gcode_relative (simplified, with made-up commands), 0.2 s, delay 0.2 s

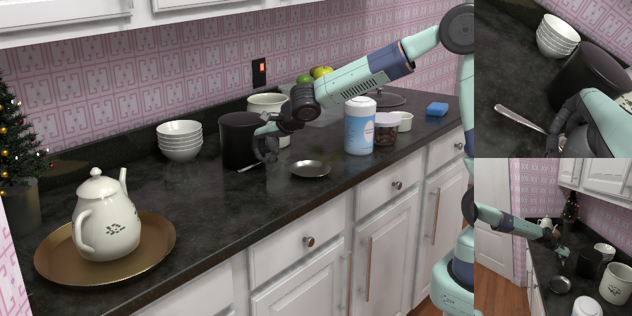R 183 -553 63, 9 -11 -99, -15 -98 9, 0, tips 17 37 106, 19 52 108, 7 44 65, -10 42 58, -22 41 53. Camera 1059 313 583, -62 -69 -38, -73 68 -5

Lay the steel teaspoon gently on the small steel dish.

G91 G1 X-33.9 Y13.3 Z-11.0 A-1.2 B-0.8 C-1.4 S0.2
